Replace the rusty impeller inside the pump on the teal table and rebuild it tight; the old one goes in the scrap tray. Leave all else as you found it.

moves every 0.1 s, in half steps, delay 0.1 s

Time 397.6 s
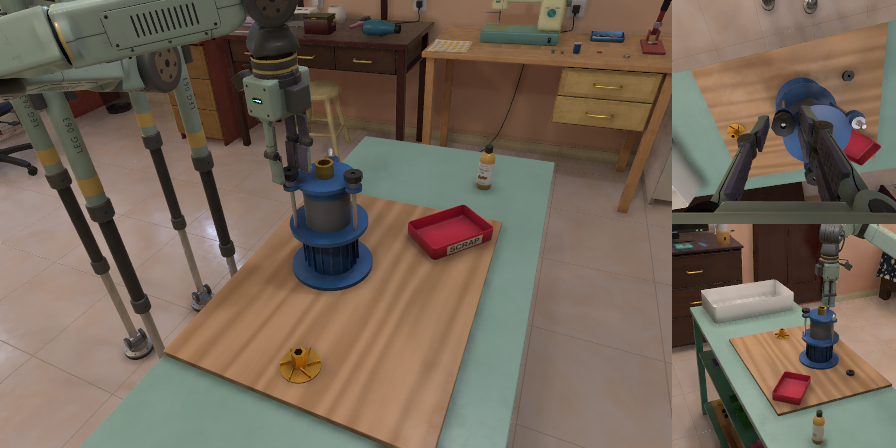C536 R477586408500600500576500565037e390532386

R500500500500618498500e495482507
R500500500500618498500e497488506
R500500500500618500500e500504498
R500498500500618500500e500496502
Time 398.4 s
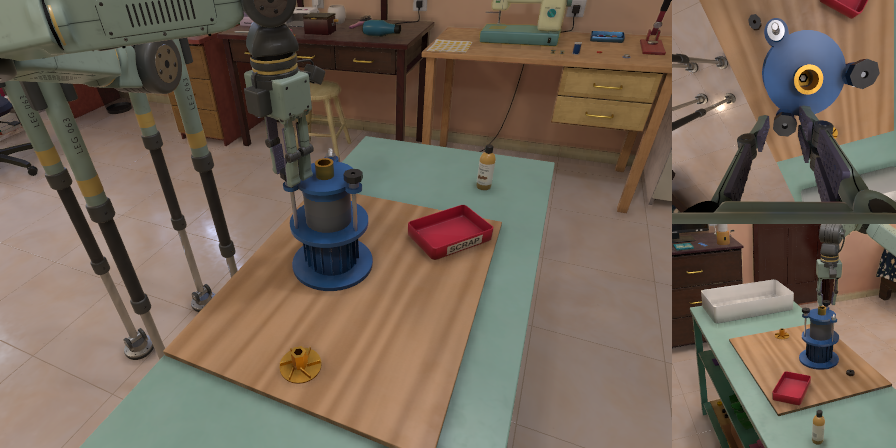C536 R477586408500600500556500417037e389529388

R500500500500618500500e500506498
R500500500500616500500e498496502
R500500500500616500500e500504498
R500500500500618500500e500494502
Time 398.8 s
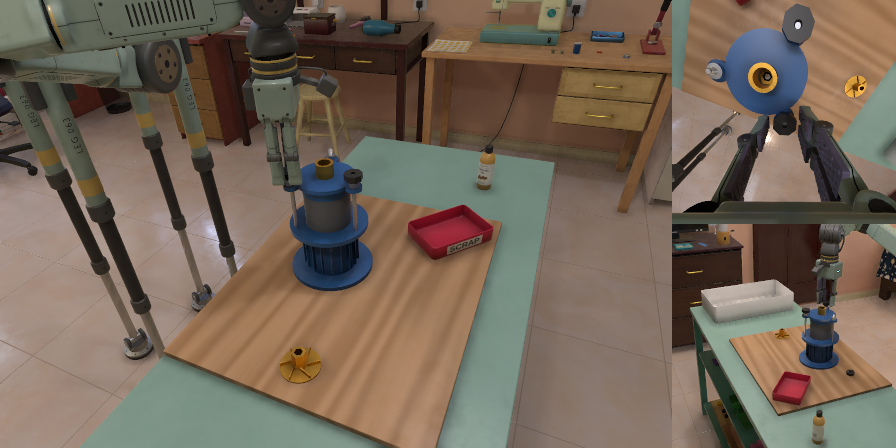C536 R477586408500600500476500403037e389529388

R500502500500620500500e500506498
R500500500500616500500e499492504
R500500500500616500500e500504498
R500498500500616500500e500494502
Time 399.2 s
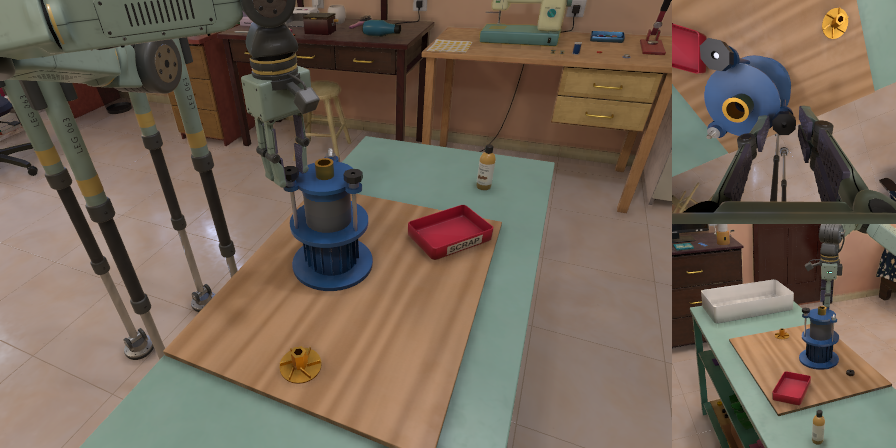C536 R477586408500600500410500455037e389529388

R500500500500616500500e502504498
R500500500500616500500e502502500
R500502500500618500500e503510496
R500500500500618500500e499490504
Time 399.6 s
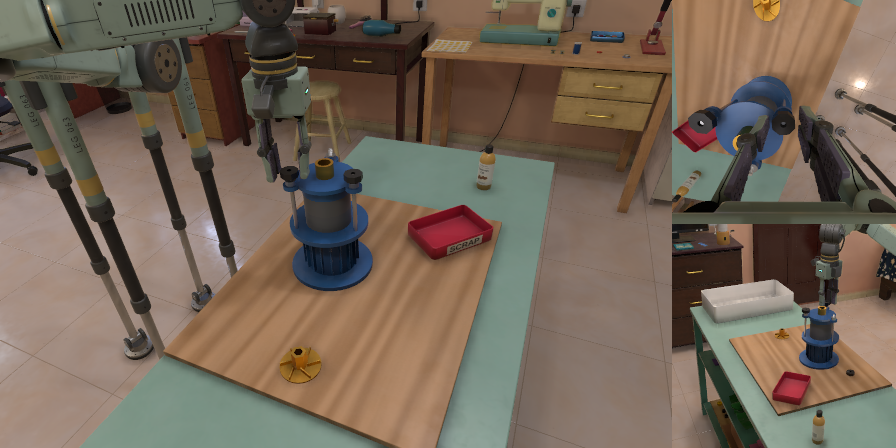C536 R477586408500600500407500536037e389530388

R500500500500610500463
R500500500500572500500
R500500500500528500500
hold
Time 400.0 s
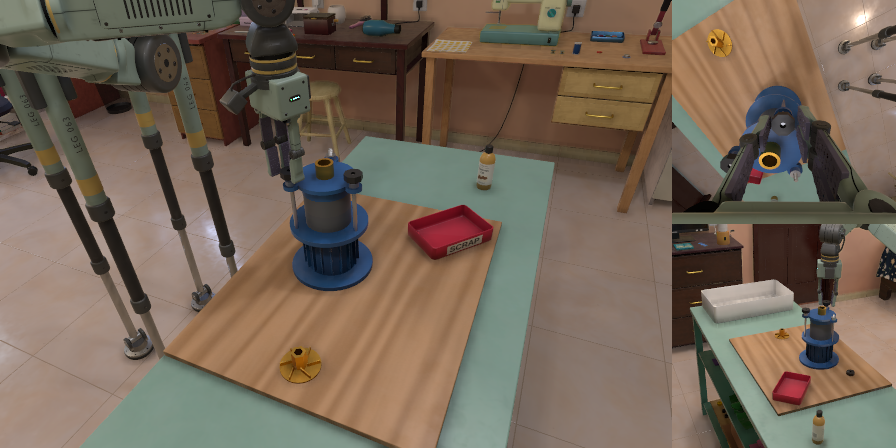C536 R477586408501600500438500579028e389525389

hold
hold
hold
hold
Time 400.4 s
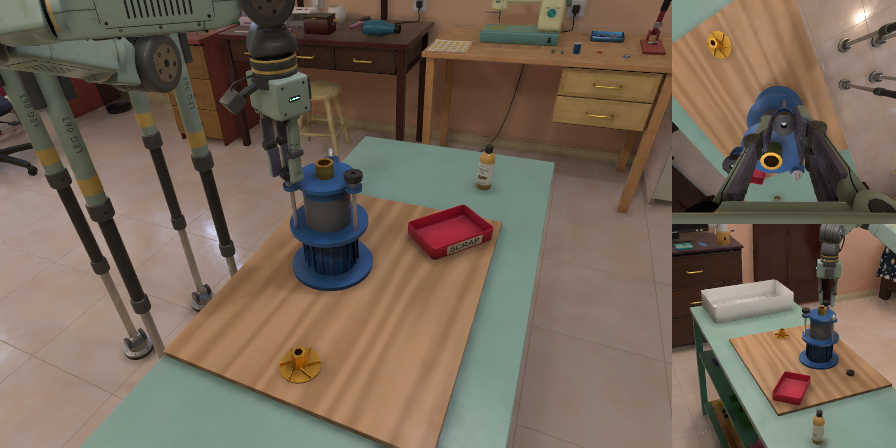C536 R477586408501600500438500579027e388525389

hold
hold
R498500500500452502500
R498500500500404502500e507542483
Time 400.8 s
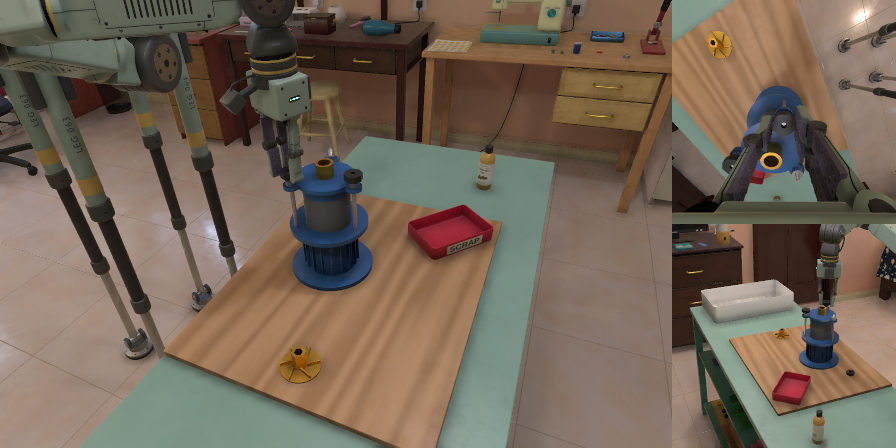C536 R477586408500600500429500570027e389526389

R498500500500384500500
R498500500500384500500
R500500500500382502500e511546484
R500500500500382500500
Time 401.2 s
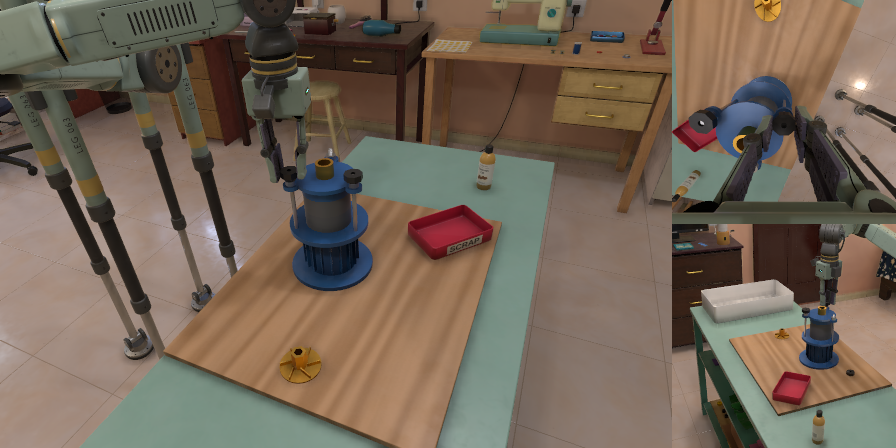C536 R477586408500600500400500494027e390536385

R500500500500380500500e505522493
R500498500500384500500e502506498
R498498500500382500500e500500500
R500496500500380500500e500498500
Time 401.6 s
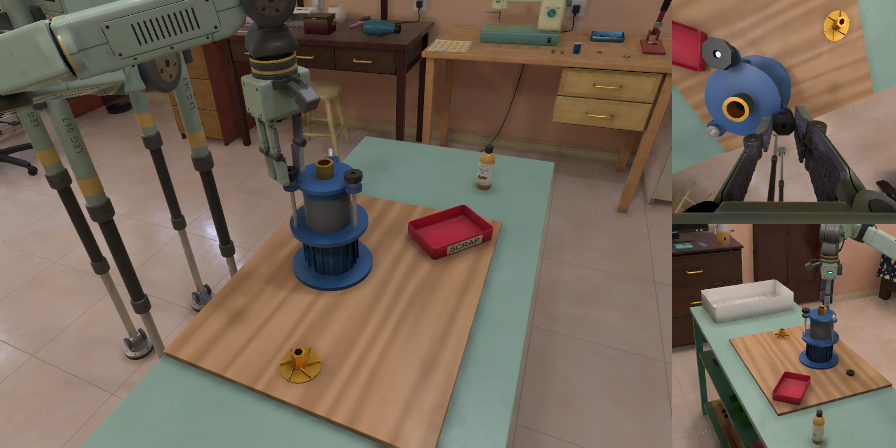C536 R477586408500600500439500421027e391540384

R500496500500380500500
R500494500500382500500e500494502
R500494500500382500500e500492502
R500496500500388500500e497486504
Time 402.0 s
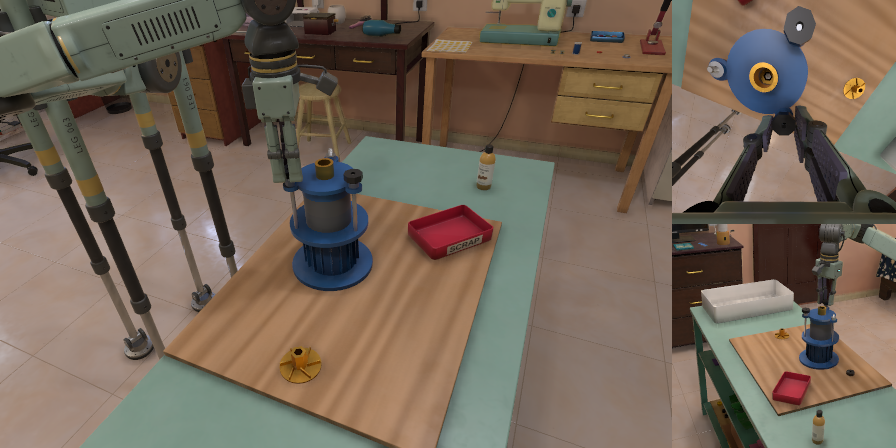C536 R477586408500600500520500402027e391539384

R500498500500428500500
R500500500500474500500e497490504
hold
hold
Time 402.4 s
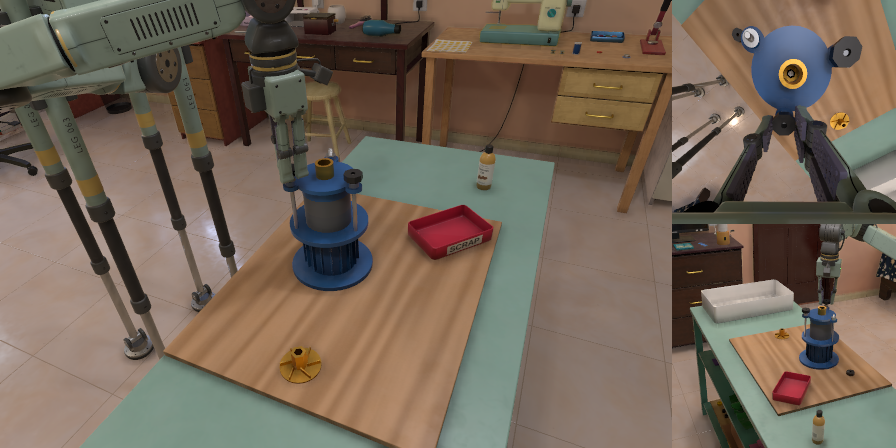C536 R477585408500600500550500413027e391538385

R498482500
R494466497500502500500
R478466488500510500500
R457482479500522500500
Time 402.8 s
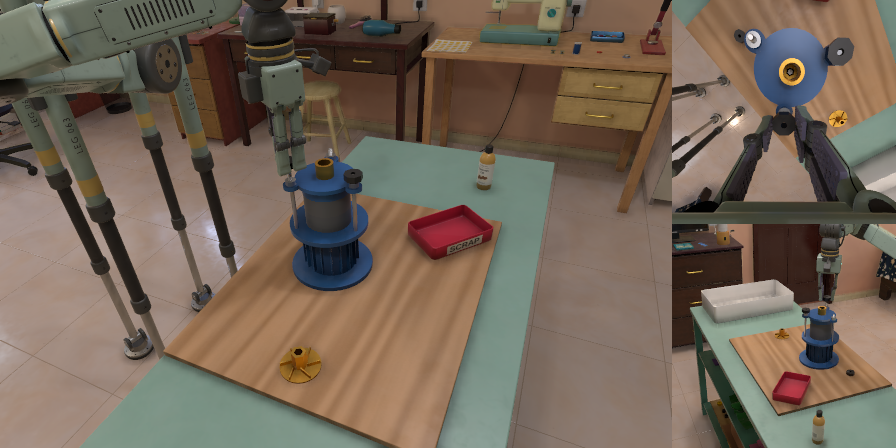C536 R475580407500600500547500412027e389535386

R440510470500532500500
R437538467500542500500
R442574468500556500500
R454602474500566502500
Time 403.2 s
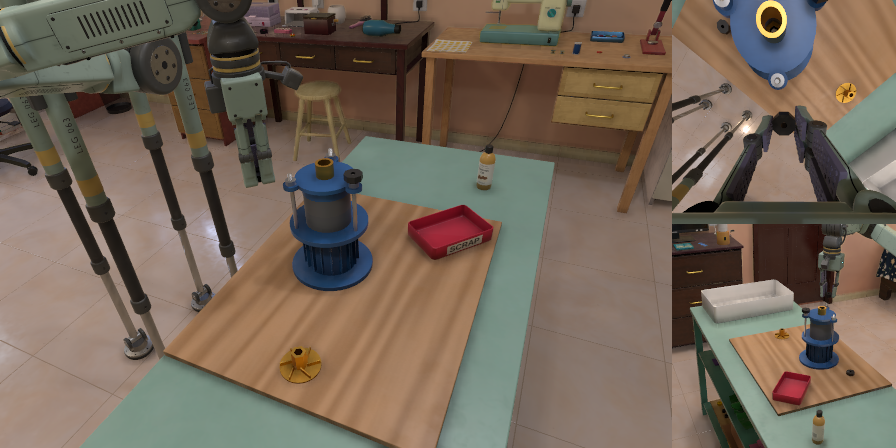C536 R464585401501600500524500403027e377537388

R466624482500574502500
R478630488500576500500
R487630494498572500500e485552495
R492628497498564500500
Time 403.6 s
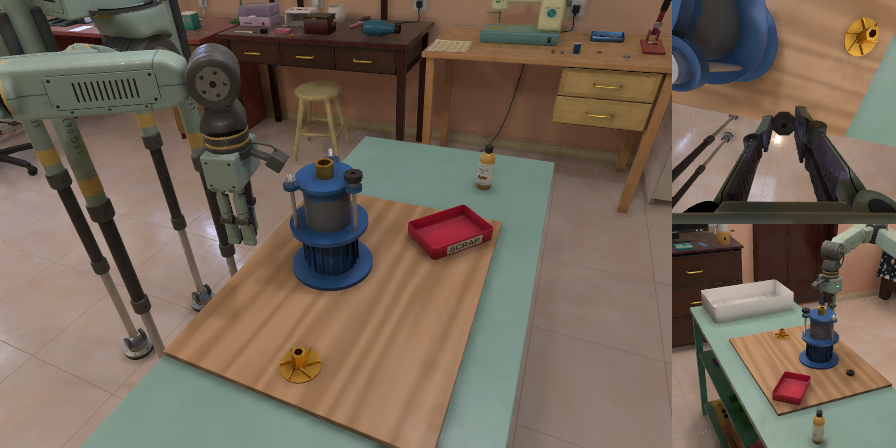C536 R458614398500600500466500406027e368547390

R496616499500548500500
R498594500500528498500
R500564500
R500536500498502500500
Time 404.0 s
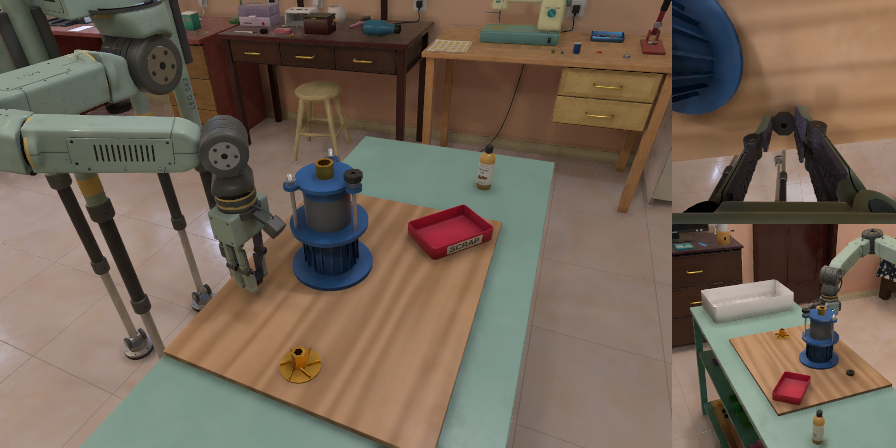C536 R457635398500600501444501417027e368557388

R500514500
hold
R500502500
hold
R500502500500500500510
hold
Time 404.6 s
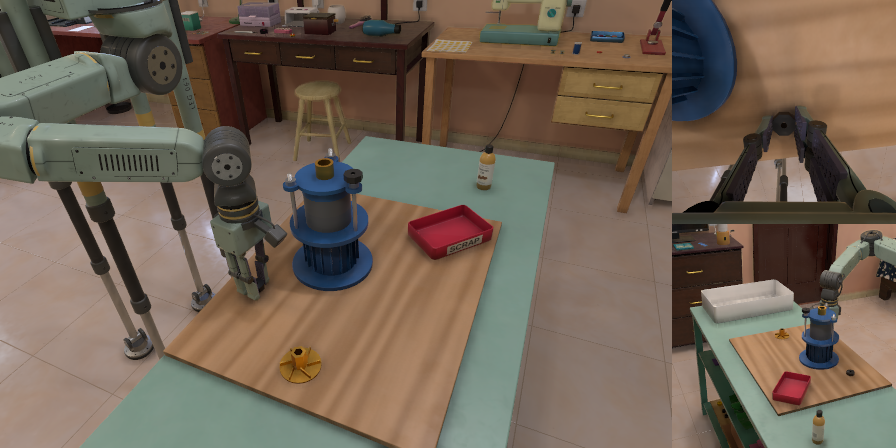C536 R457637398500600500444500417027e369558388

hold
R500500500
R500496500
R500486500
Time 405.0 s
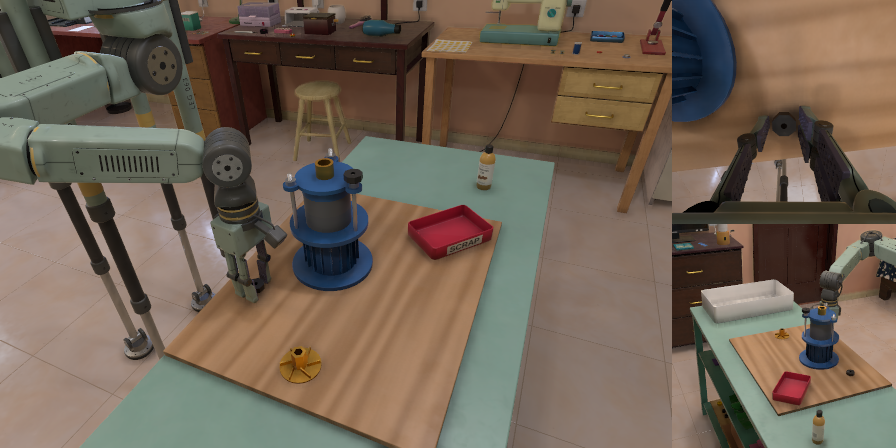C536 R457637398500600500444500417037e369558388

R500470500500502500500
R500444500500510500500
R500420500500520500500
R500394500500532500500
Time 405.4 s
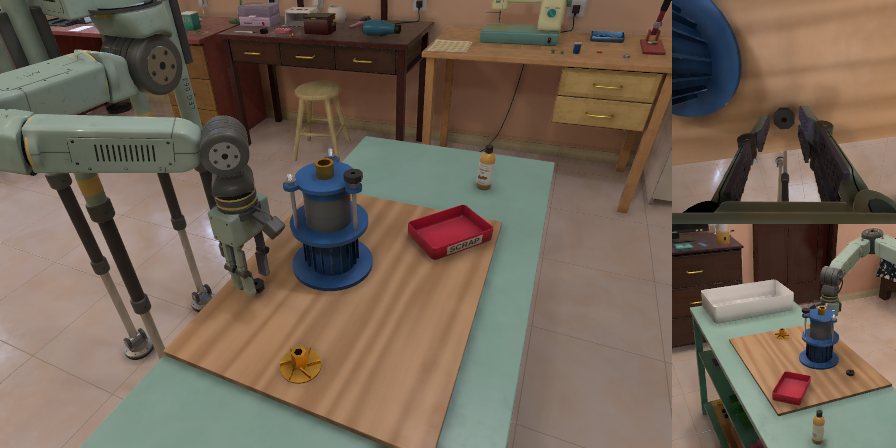C536 R457629398500600500440500420037e368552389

R504376501500544500500
R512370502502552500500
R520372501502556500500e521434508
R532378503502558500500
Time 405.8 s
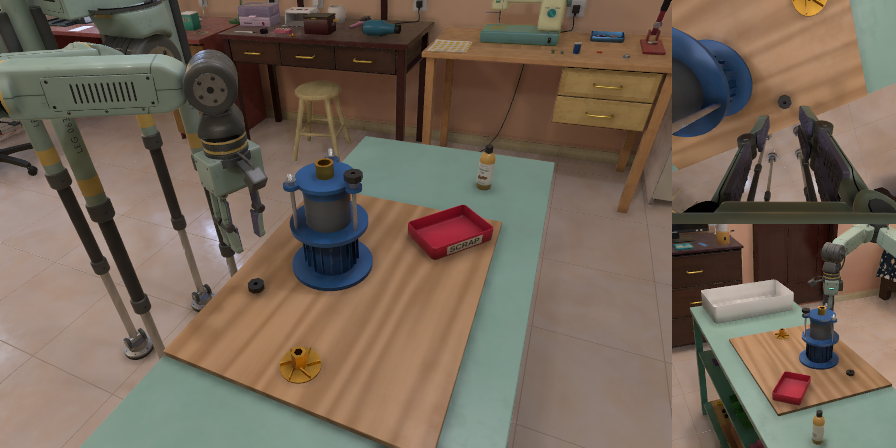C536 R458606398501600500421500439037e368541391

R548382506500560500500
R563400510500558502500e568444495
R575422512500552500500e583470485
R589448513502550500500e594476485
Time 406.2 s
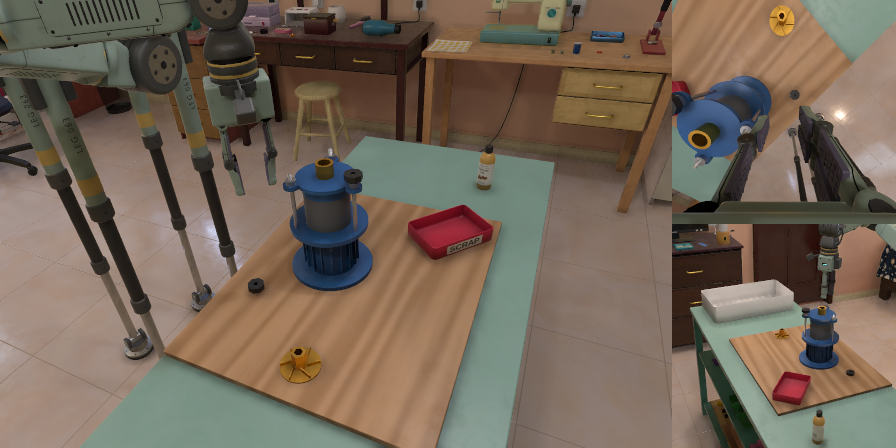C536 R467582399500600499403500477037e377527392

R603466513500548500500e610490482
R615486517500546500500e618496487
R615500517500542500500e614494497
R593510513498532498500e592508497
